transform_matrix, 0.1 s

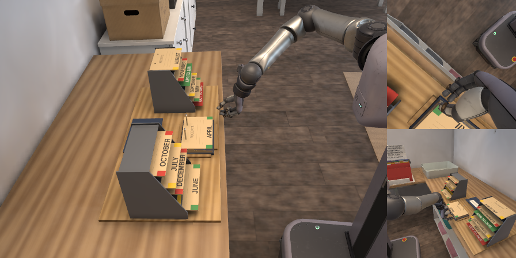R 511 -235 828, 87 -5 -50, -50 3 -87, 10, tips 12 28 104, 20 50 105, 5 51 105, -8 33 54. Base. Camera 433 758 1561, 15 -76 -64, -99 -14 -6
matrix: -0.062 -0.497 0.866 0.511 -0.998 0.028 -0.055 -0.235 0.003 -0.867 -0.498 0.828; gripper: 0.010; thumb: 0.012 0.028 0.104; index: 0.020 0.050 0.105; middle: 0.005 0.051 0.105; ring: -0.008 0.033 0.054
base: 0.000 0.000 0.000

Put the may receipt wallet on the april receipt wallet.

matrix: -0.075 -0.501 0.862 0.523 -0.997 0.036 -0.066 -0.306 0.002 -0.865 -0.502 0.826; middle: 0.004 0.050 0.105
